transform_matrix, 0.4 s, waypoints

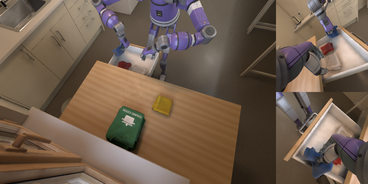R 330 -240 848, -1 -55 -84, 1 84 -55, 7, tips 15 27 126, 21 49 125, 3 49 126, -12 48 122. L 438 56 933, 1 0 -100, -13 99 0, 40, tips 15 -19 124, 21 -75 125, 4 -74 125, -13 -75 121. Base. Camera 1107 332 1816, -37 -24 -90, -39 92 -8
right matrix: -1.000 0.008 -0.006 0.330 0.010 0.837 -0.547 -0.240 0.001 -0.547 -0.837 0.848; gripper: 0.007; thumb: 0.015 0.027 0.126; index: 0.021 0.049 0.125; middle: 0.003 0.049 0.126; ring: -0.012 0.048 0.122
left matrix: -0.992 -0.126 0.005 0.438 -0.126 0.992 -0.003 0.056 -0.005 -0.003 -1.000 0.933; gripper: 0.040; thumb: 0.015 -0.019 0.124; index: 0.021 -0.075 0.125; middle: 0.004 -0.074 0.125; ring: -0.013 -0.075 0.121
base: 0.000 0.000 0.000

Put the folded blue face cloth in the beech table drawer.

right matrix: -1.000 0.007 -0.003 0.329 0.008 0.836 -0.548 -0.229 -0.001 -0.548 -0.836 0.807; gripper: 0.000; thumb: 0.022 0.081 0.098; index: 0.017 0.021 0.110; middle: 0.006 0.034 0.117
left index: 0.022 -0.075 0.125
